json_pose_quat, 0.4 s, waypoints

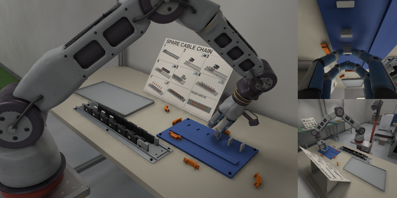R 855 -221 888, -1 42 -91, -100 -1 0, 16, tips 18 -15 146, 18 16 146, -18 5 142, -18 -6 142. Base. Camera 154 -574 1341, 64 64 -42, 71 -70 3
{"arm": {"position": [0.855, -0.221, 0.888], "rotation": [0.151, -0.693, 0.688, 0.154], "gripper": 0.016, "thumb": [0.018, -0.015, 0.146], "index": [0.018, 0.016, 0.146], "middle": [-0.018, 0.005, 0.142], "ring": [-0.018, -0.006, 0.142]}, "base": [0.000, 0.000, 0.000]}

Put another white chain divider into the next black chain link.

{"arm": {"position": [0.835, -0.195, 0.930], "rotation": [0.133, -0.741, 0.643, 0.142], "gripper": 0.001, "thumb": [0.018, -0.002, 0.140], "index": [0.018, -0.005, 0.137], "middle": [-0.018, -0.004, 0.138], "ring": [-0.018, 0.003, 0.138]}}
